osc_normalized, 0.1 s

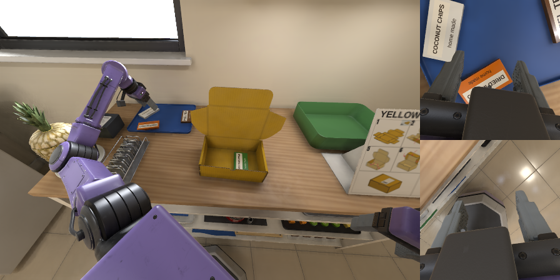R 390 -203 136, 26 0 -97, 0 -100 0, 67. L 416 684 107, 42 3 -91, 14 -99 3, 67. Base. Head 38 46. Camera 114 50 502, 55 43 -72, 62 -79 0

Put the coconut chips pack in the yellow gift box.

[0.000, 0.000, 0.000, 0.000, 0.000, 0.000, -0.42, 0.037, 0.117, -0.051, 0.005, -0.011, -0.024, -0.43, 0.000, 0.000, 0.000, 0.000, 0.000]
